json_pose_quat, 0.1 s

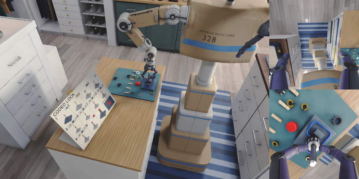R 11 -398 81, -1 -2 -100, -58 82 -1, 23, tips 0 -21 130, 0 19 131. L 396 82 616, 1 0 -100, 0 -100 0, 126, tips 0 75 146, 0 -74 147. Base. Camera 1119 -258 1062, -69 -16 -70, -22 98 -1
{"right": {"position": [0.011, -0.398, 0.081], "rotation": [0.006, 0.302, -0.953, 0.008], "gripper": 0.023, "thumb": [0.000, -0.021, 0.130], "index": [0.000, 0.019, 0.131]}, "left": {"position": [0.396, 0.082, 0.616], "rotation": [0.000, -1.000, 0.001, -0.006], "gripper": 0.126, "thumb": [0.000, 0.075, 0.146], "index": [0.000, -0.074, 0.147]}, "base": [0.000, 0.000, 0.000]}

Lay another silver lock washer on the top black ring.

{"right": {"position": [0.011, -0.399, 0.084], "gripper": 0.031, "thumb": [0.000, -0.026, 0.130], "index": [0.000, 0.024, 0.131]}}
